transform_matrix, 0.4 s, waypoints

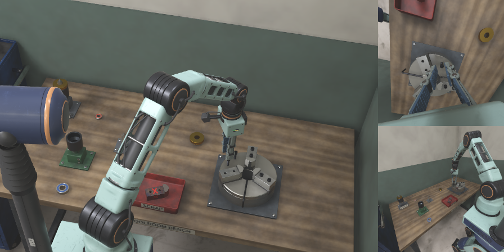R 529 -264 151, 1 -2 -100, 89 46 0, 24. Base. Camera -752 -324 1592, 68 11 -72, 18 -98 3
matrix: -0.463 0.886 0.010 0.529 0.886 0.463 -0.018 -0.264 -0.021 0.001 -1.000 0.151; gripper: 0.024
base: 0.000 0.000 0.000

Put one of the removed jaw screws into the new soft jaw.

matrix: -0.464 0.886 0.009 0.531 0.886 0.464 -0.001 -0.263 -0.005 0.007 -1.000 0.121; gripper: 0.021
